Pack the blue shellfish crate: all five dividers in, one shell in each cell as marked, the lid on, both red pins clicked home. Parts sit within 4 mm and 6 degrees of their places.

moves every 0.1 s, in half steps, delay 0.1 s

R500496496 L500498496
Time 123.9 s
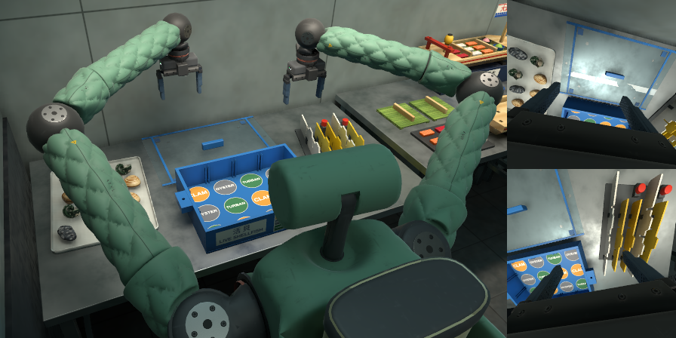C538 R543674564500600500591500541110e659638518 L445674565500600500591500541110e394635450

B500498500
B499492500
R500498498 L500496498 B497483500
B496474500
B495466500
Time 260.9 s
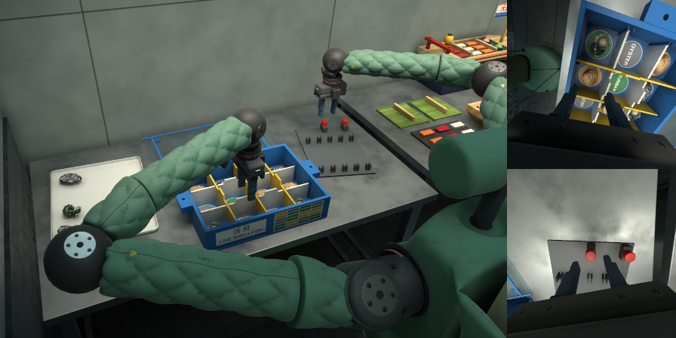C538 R574714611500600500591500541044e691649561 L495699477500600500458500591051e428655368

L383506483500532500500e497552444
L383510485500536502500e500546452
L385512485500536502500e502540458
L387514485500536502500e502536462
L383516485500536502500e503536470
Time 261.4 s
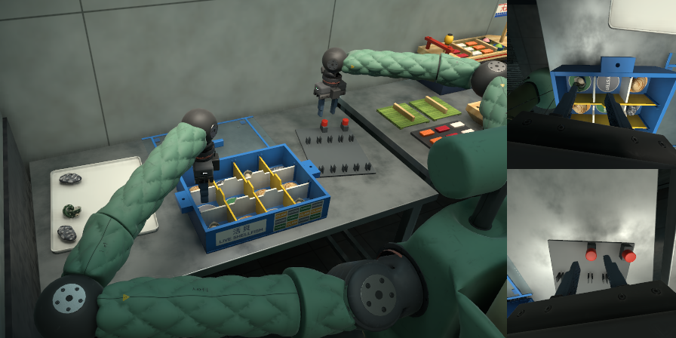C538 R574714611500600500591500541044e691649561 L464701474501600500486500599051e428668353

L381516486500536502500e503528478
L383518485500536502500e503520482
L383518485500536502500
L387518485500536502500
L385520485500536502500
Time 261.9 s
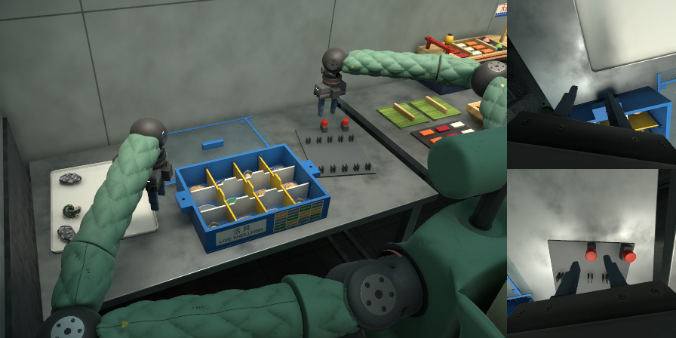C538 R574714611500600500591500541044e691649561 L433706470501600500518500598051e429675345

L387520485500536502500
L385520485500536502500
L387520487500536502500
L387522487500536502500
L385524485500536502500e495488522
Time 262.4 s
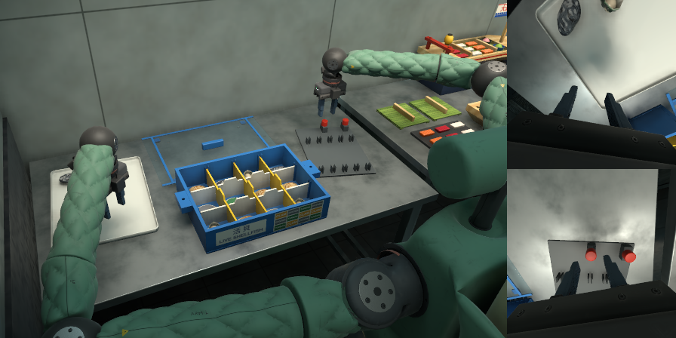C538 R574714611500600500591500541044e691649561 L404712467501600500548499588051e429677345

L387526485500536504500e493486526
L393526487500534504500e492484534
L415528490500524502500
L440524493500512502500
L470514495
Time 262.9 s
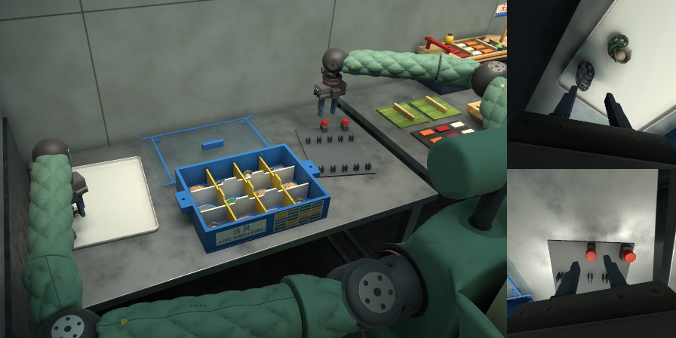C538 R574714611500600500591500541044e691649561 L377720464501600500570499572051e429675349

L492502500500502502500
hold
hold
L502520496
L502542494500500500496
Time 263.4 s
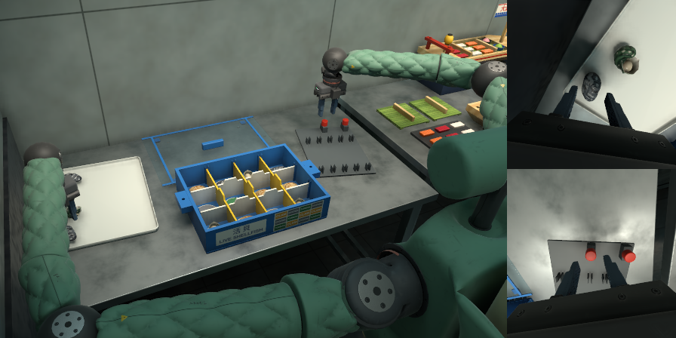C538 R574714611500600500591500541044e691649561 L374721464500600500571500571051e428675349

L502550494
L504538498
L504522500502500502496
L502508500
L502498498500500500496
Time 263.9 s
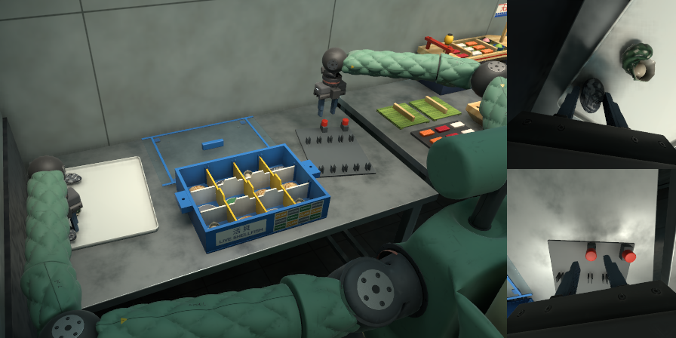C538 R574714611500600500591500541044e691649561 L374732463500600500571500571043e429677348

hold
L502496500500500500496
hold
L502492498500500500496
L504470498
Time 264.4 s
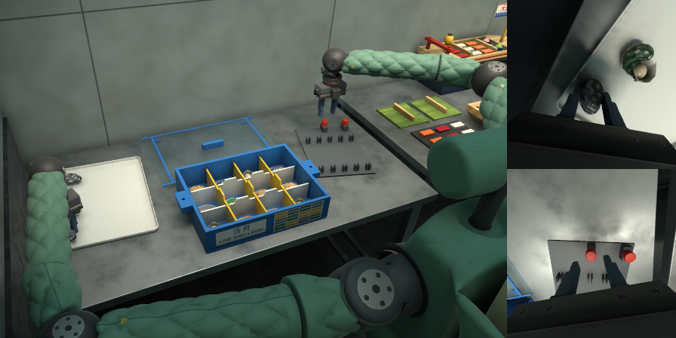C538 R574714611500600500591500541044e691649561 L374732463500600500571500571038e429677348

L508446500
L536434506500506500500
L571436511500514500500
L595448514500526500500
L605458517500538500500e502490498
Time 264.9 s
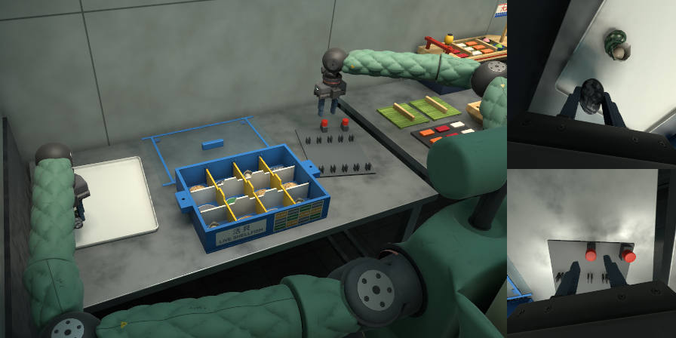C538 R574714611500600500591500541044e691649561 L383719465500600500575500566038e429677347

L609468519500544500500
L611470519500544500500
L611476517500544498500
L613478517500546498500
L611480517500544498500
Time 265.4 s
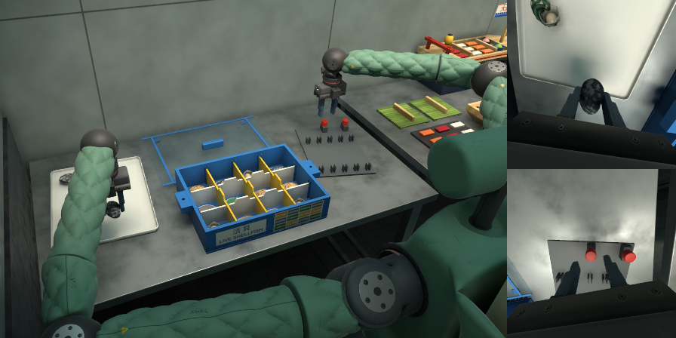C538 R574714611500600500591500541044e691649561 L414712469500600500596500529038e429676345

L613480519500544498500
L615480521500546498500e494476532
L613482519500544500500e494472534
L615482519500544500500e494468538
L611484517500544500500
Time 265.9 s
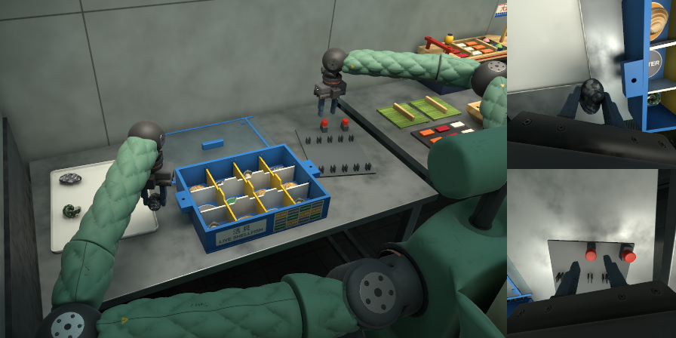C538 R574714611500600500591500541044e691649561 L442708474499600500600501490038e429672350

L611484517500544498500
L613486519500544498500
L615488519500544498500
L613486519500542500500e495456564
L613488517500544500500
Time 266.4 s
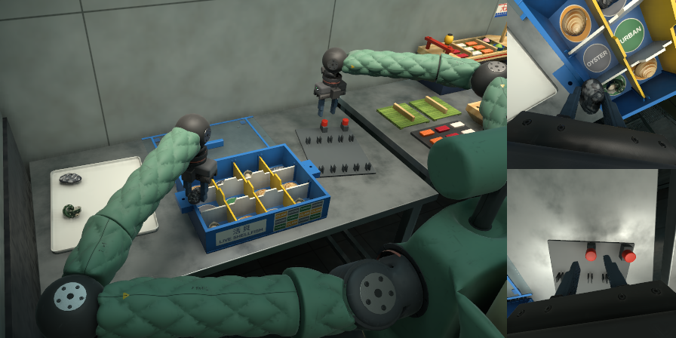C538 R574714611500600500591500541044e691649561 L467706478500600500590500456038e427666358

L613488519500544500500
L615492519500544498500
L615492519500542498500e502454584
L613496517500542498500e508450590
L613498517500542500500
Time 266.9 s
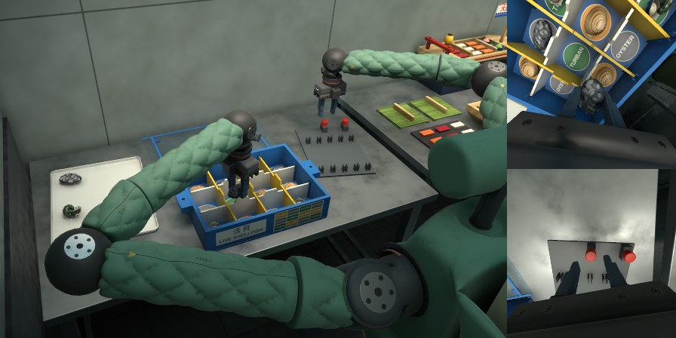C538 R574714611500600500591500541044e691649561 L496704483500600500567500426038e427655375

L613502519500544500500
L607508517500540498500e515466601
L585516514500526498500e514476585
L559520509500512500500e511488566
L528514503e504498534
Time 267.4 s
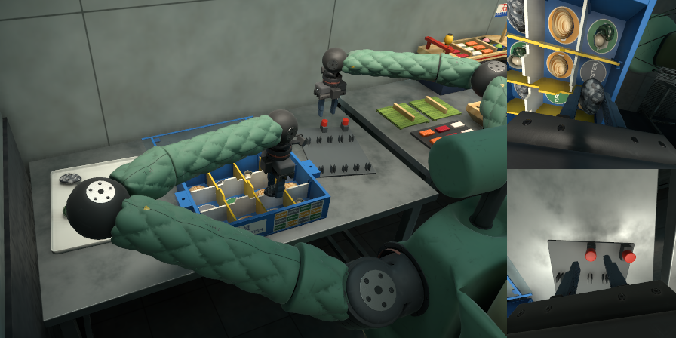C538 R574714611500600500591500541044e691649561 L522708487500600499541500409038e431644401

hold
hold
hold
L502522502500504500500
L500552504500508500500
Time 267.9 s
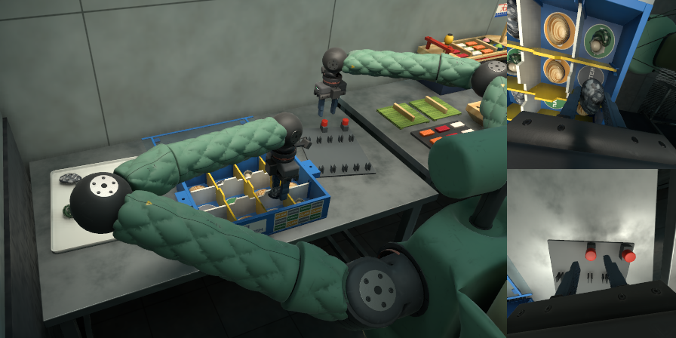C538 R574714611500600500591500541044e691649561 L523710487500600500540500408038e431645402

L500578502
L500586498e493538522
L502572498502500500500e497528520
L504552498
L504526498
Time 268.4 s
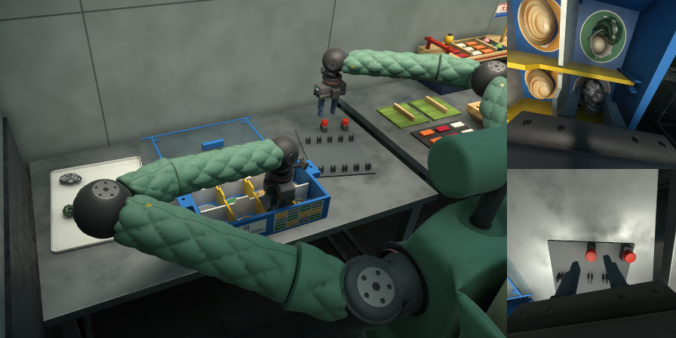C538 R574714611500600500591500541044e691649561 L523728488500600500537500407038e430652405

L502512498500500500510
L502502500500500500509
hold
hold
hold
hold
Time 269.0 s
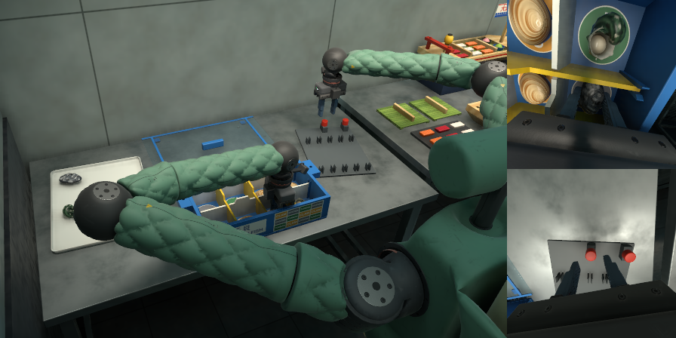C538 R574714611500600500591500541044e691649561 L523731488500600500537500407038e430653406

hold
hold
hold
hold
L502468498
L502438498
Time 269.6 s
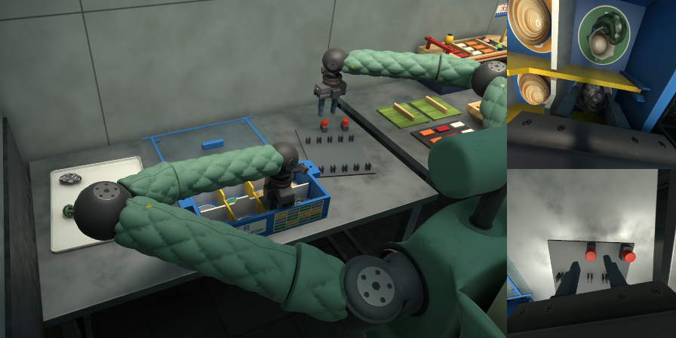C538 R574714611500600500591500541044e691649561 L523731488500600500537500407047e430654406

L502406500e508464490
L502392500e512454489
L502380500e512454489
L494386498500500500505e509464486
L456424498500502500500e498496464
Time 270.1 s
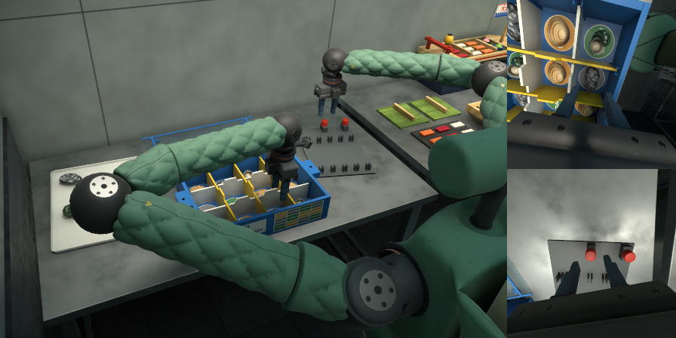C538 R574714611500600500591500541044e691649561 L522703488500600500537500407048e432642400

L412462496e487528439
L388492495498504500500e481546431
L380502496500508500500e483550431
L382508496500508502500
L384510495500508502500
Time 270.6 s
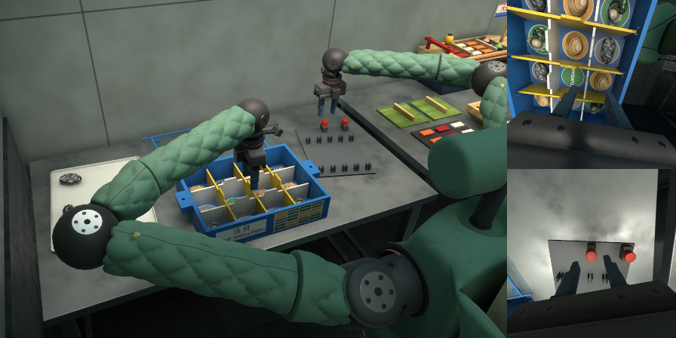C538 R574714611500600500591500541044e691649561 L495699487501600500533500406052e428652381

L388510497500508502500
L386510497500508502500e496534456
L382512496500508502500e498530460
L384512495500508502500e498526466
L384514495500508502500
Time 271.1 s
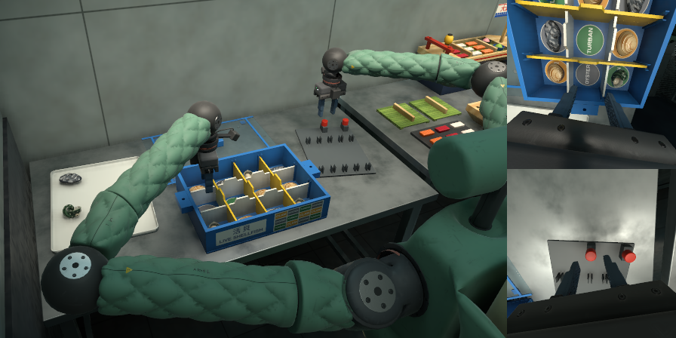C538 R574714611500600500591500541044e691649561 L465703487501600500526500403052e427662367

L386514497500508502500
L386514497500508502500
L384514497500508502500
L388514497500508502500e500506496
L388514497500506502500e500500500
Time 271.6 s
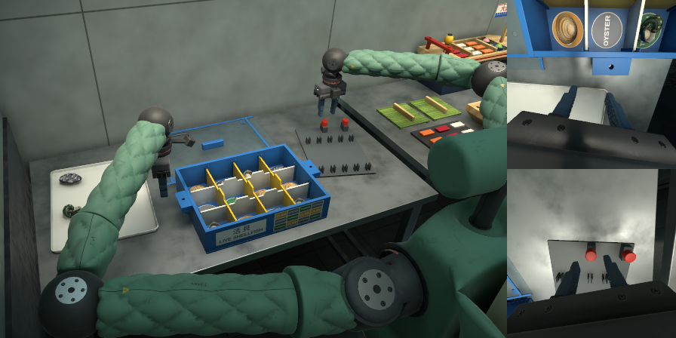C538 R574714611500600500591500541044e691649561 L438707486501600500519499402052e427668361

L388514497502506502500
L388514497500508502500
L384516497500508502500
L384516499500508502500
L386520497500508502500e496492532
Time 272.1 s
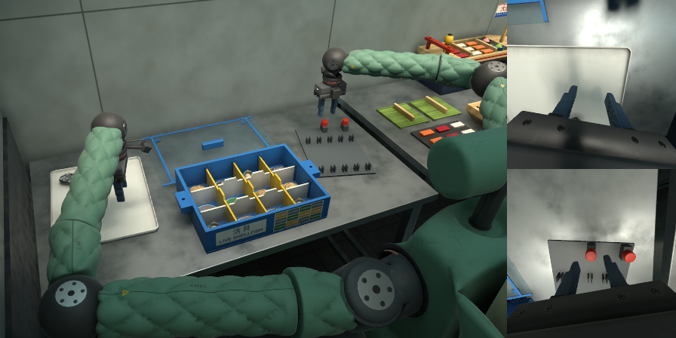C538 R574714611500600500591500541044e691649561 L408712486501600500513500401052e427669360

L386520497500508502500
L388520497502508502500
L392522497502508502500
L412522500
L438522501
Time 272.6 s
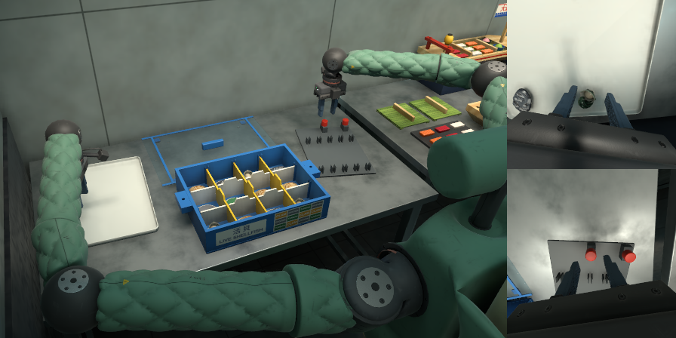C538 R574714611500600500591500541044e691649561 L376719485501600500506500400052e426669367

L470512501500502502500
hold
L502494502500500502500
L504494500
hold
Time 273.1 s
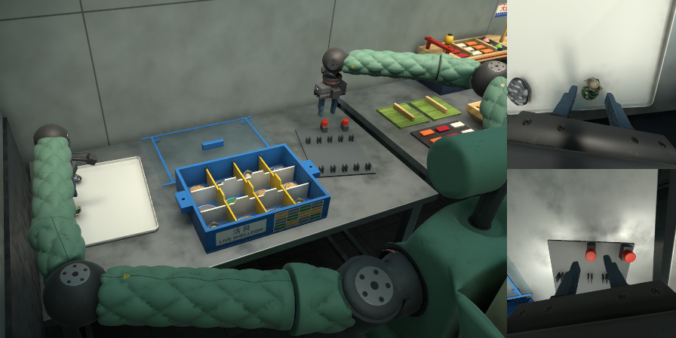C538 R574714611500600500591500541044e691649561 L372721485500600500505500400052e425670369

L502500500e499492520
L502520498
L502538496500500500497
L502546494
L502538498500500500497
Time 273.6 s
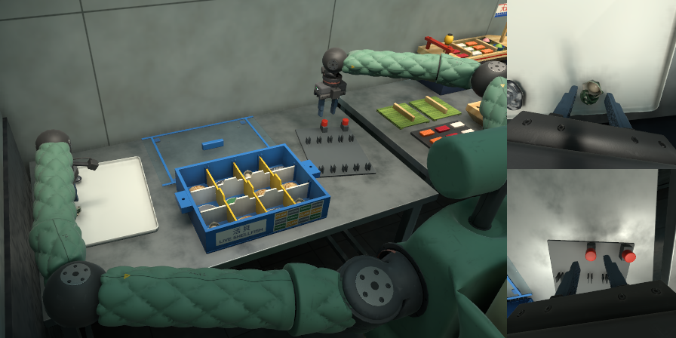C538 R574714611500600500591500541044e691649561 L372727485500600500505500400049e425670369

L504520498500498502497
L504508500500500502497
L504498498500500500497
L502496498500500500497
L502496498500500500497
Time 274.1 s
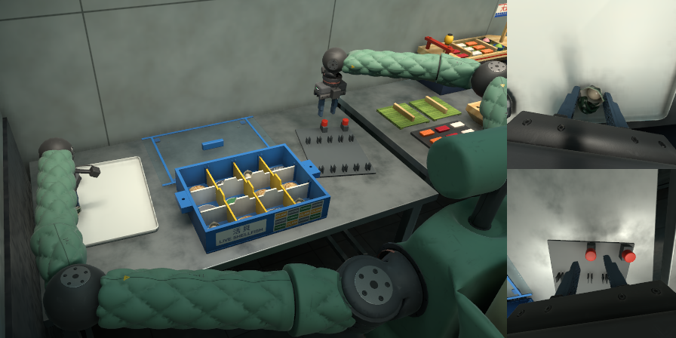C538 R574714611500600500591500541044e691649561 L372732485500600500506500400042e425672369

L502496500500500500497
L504496500500500500497
L504490500
L506468500502500500497
L510442500502496500497e501484512
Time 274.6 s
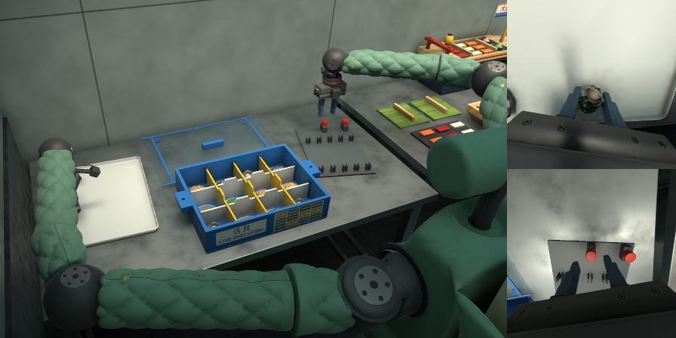C538 R574714611500600500591500541044e691649561 L372731485500600500506500400038e425672369

L532424502500482500497e502478508
L556426505498466500497
L572440509500452500497
L574456508500442500497
L574466507500438500497
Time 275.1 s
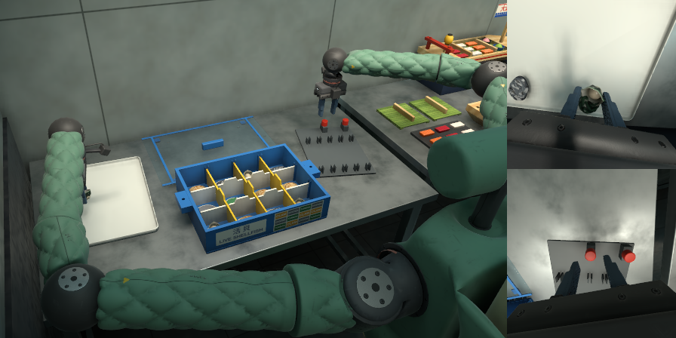C538 R574714611500600500591500541044e691649561 L385715486500600500537500407037e426669365

L576470508500434500497e500488508
L578474508500436498497e500486510
L581476510500436498500
L578480508500436500497
L580482508500434500497
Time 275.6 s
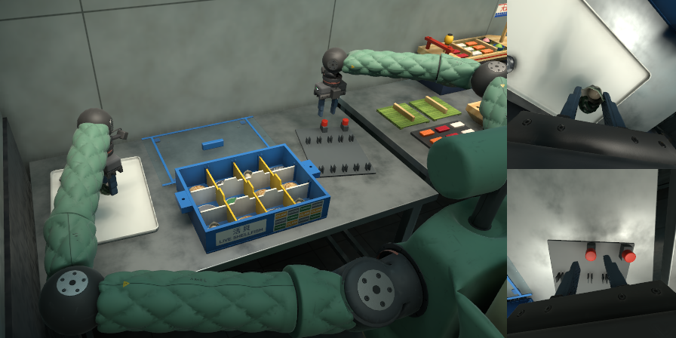C538 R574714611500600500591500541044e691649561 L403710488500600500578500438037e426667364

L580484508500436498500
L581484510500438498497e499486520
L581486510500436500500e499484522
L583486510500434500500e499484522
L582490508500436498500e499486524
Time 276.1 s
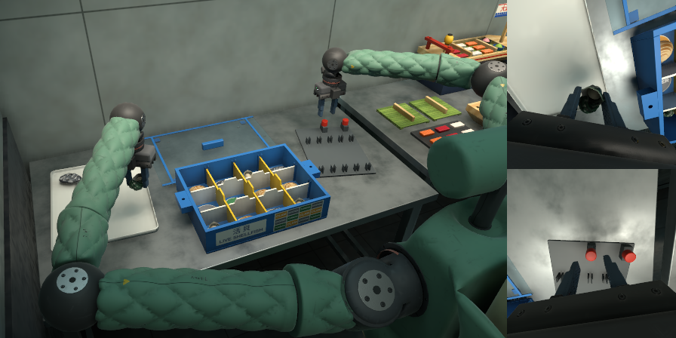C538 R574714611500600500591500541044e691649561 L423707491499600500600501491037e426666364

L582490508500436498500
L582490508500436500500
L580490508500436500500
L583492510500436500500
L585494510500436498500e500480534
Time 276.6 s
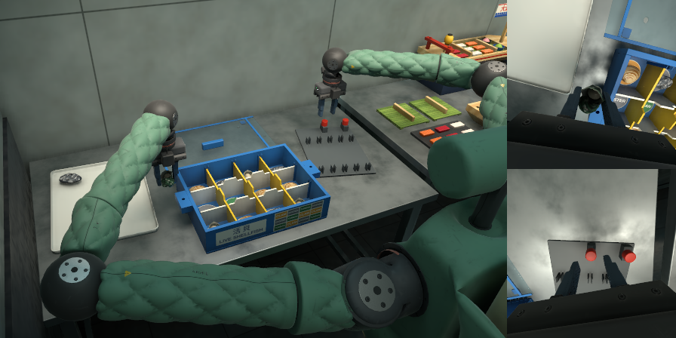C538 R574714611500600500591500541044e691649561 L444705493500600500589500546037e426663368

L585494510500436498500e502472538
L582494508500436500500
L584496508500436500500
L584498508500436500500
L583498510500436500500
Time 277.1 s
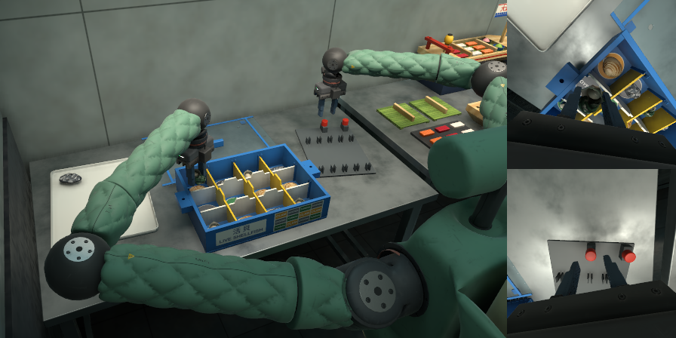C538 R574714611500600500591500541044e691649561 L467705496500600500545500589037e427657376

L583500510500434500500e504472550
L583502510502436500500e506468548
L580506508502440500500e506472548
L568508507500456498500e506480548
L554512505500474498500
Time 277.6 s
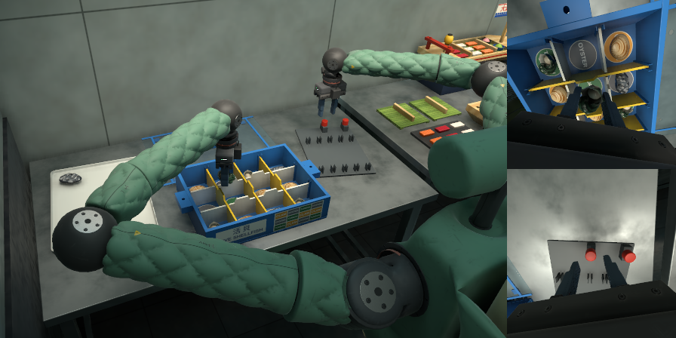C538 R574714611500600500591500541044e691649561 L487707498500600500494500600037e429650387

L530508503
L514502499500498500500
hold
hold
L502522500
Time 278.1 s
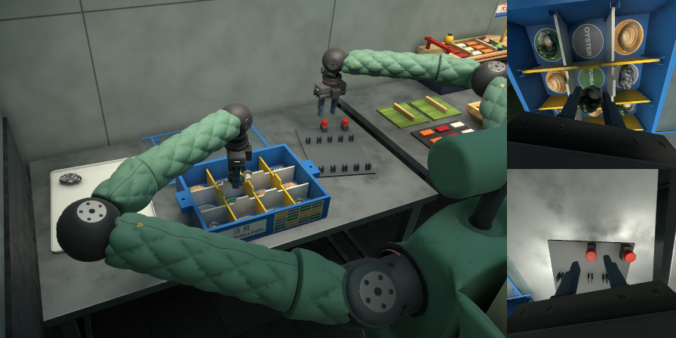C538 R574714611500600500591500541044e691649561 L491709499500600500490500599037e429649389

L502550500500502500500
L500576498
L500584498e495526520
L502574498e497518520
L504550500
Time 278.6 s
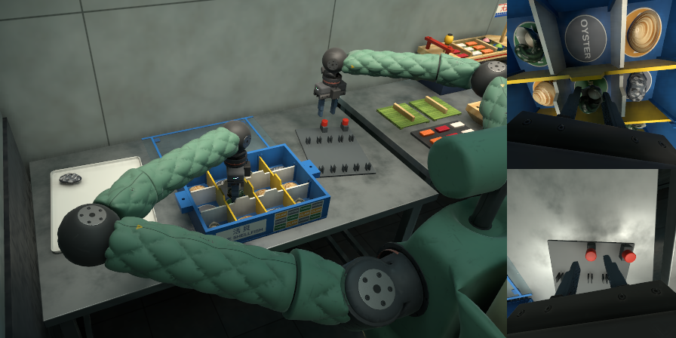C538 R574714611500600500591500541044e691649561 L490727499500600500491500600037e427655391

L504526500
L504512498500500500509
hold
hold
hold
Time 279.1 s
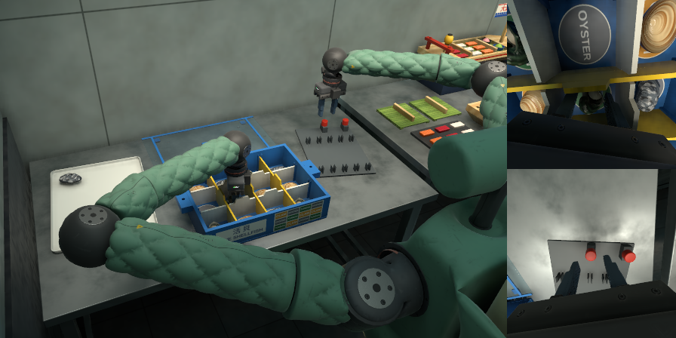C538 R574714611500600500591500541044e691649561 L491731499500600500491500600046e427656391

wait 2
L502470500
L502438500
L502406500
L502392498e508464500
L502384498e510458502
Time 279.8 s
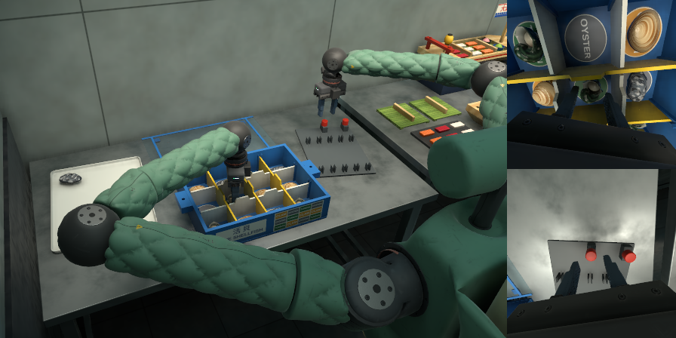C538 R574714611500600500591500541044e691649561 L491718499500600500491500600046e428652389

L496384500500500500503e510460502
L460422506e504486496
L419460514e497508486
L393492517500502500500e495520486
L387502517500504502500e496518492
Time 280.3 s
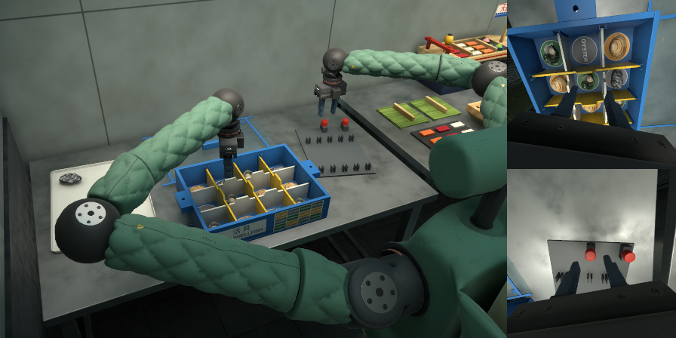C538 R574714611500600500591500541044e691649561 L482699501501600500491500600049e429648386

L385506519500504502500
L389508519500504502500
L387512519
L387514517500504502500e496514510
L387514517e499506516
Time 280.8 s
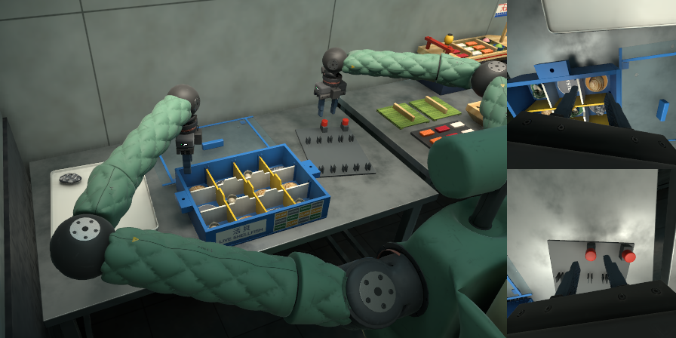C538 R574714611500600500591500541044e691649561 L453701506501600500494500600049e428653382

L389514519500504502500e499506522
L391514519e499504528
L389514519500504502500
L387514519
L391516519502504502500
